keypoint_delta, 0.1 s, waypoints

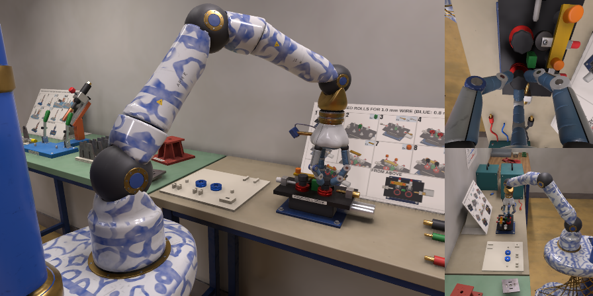R 265 291 754, -1 100 1, 85 1 52, 20, tips 0 -18 146, 16 8 146, -16 9 146. Base. Camera 389, 0 26 97, 100 2 0

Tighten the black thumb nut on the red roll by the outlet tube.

R501499500508501525491501477t500516492i478491488m520488488 B500500500
